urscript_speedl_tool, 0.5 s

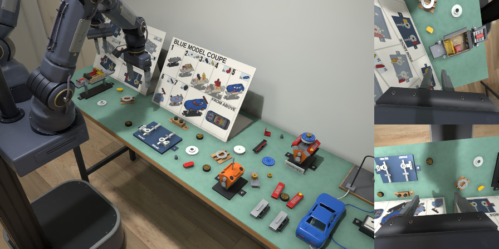R -188 645 1114, 0 100 0, -75 0 67, 89. L -396 645 1383, 0 100 -1, -93 0 -38, 23. Base. Camera 807, 0 62 79, 100 -1 0

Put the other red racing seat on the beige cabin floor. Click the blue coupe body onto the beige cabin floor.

speedl(in_tool([0.000, -0.002, 0.000, 0.00, 0.00, 0.00]), a=5) # right
rq_move(48) # right
speedl(in_tool([0.001, -0.001, 0.000, 0.00, 0.00, 0.00]), a=5) # left
rq_move(202) # left
set_base([0.000, -0.172, 0.002])
